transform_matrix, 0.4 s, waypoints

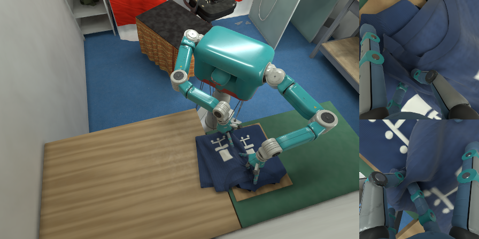R 401 194 79, 2 33 -94, 78 -59 -19, 3, tips 0 -32 123, 85 0 117, 0 -15 117, -76 0 122. L 504 378 67, 29 -15 -95, 73 -61 32, 2, tips 0 -9 118, 83 0 119, 0 -24 120, -83 0 119. Base. Camera 971 255 1132, -42 -28 -86, -56 83 0
right matrix: 0.619 0.785 0.023 0.401 0.736 -0.590 0.331 0.194 0.274 -0.188 -0.943 0.079; gripper: 0.003; thumb: 0.000 -0.032 0.123; index: 0.085 0.000 0.117; middle: 0.000 -0.015 0.117; ring: -0.076 0.000 0.122
left matrix: 0.622 0.729 0.287 0.504 0.780 -0.608 -0.147 0.378 0.067 0.315 -0.947 0.067; gripper: 0.002; thumb: 0.000 -0.009 0.118; index: 0.083 0.000 0.119; middle: 0.000 -0.024 0.120; ring: -0.083 0.000 0.119
base: 0.000 0.000 0.000

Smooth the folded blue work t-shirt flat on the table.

right matrix: 0.620 0.784 0.024 0.400 0.736 -0.591 0.331 0.195 0.274 -0.188 -0.943 0.079; gripper: 0.000; thumb: 0.000 0.001 0.104; index: 0.086 0.000 0.117; middle: 0.000 -0.043 0.082; ring: -0.075 0.000 0.122
left matrix: 0.623 0.729 0.285 0.500 0.780 -0.609 -0.144 0.382 0.068 0.312 -0.948 0.066; gripper: 0.038; thumb: 0.000 0.027 0.123; index: 0.095 0.000 0.110; middle: 0.000 -0.031 0.123; ring: -0.096 0.000 0.109
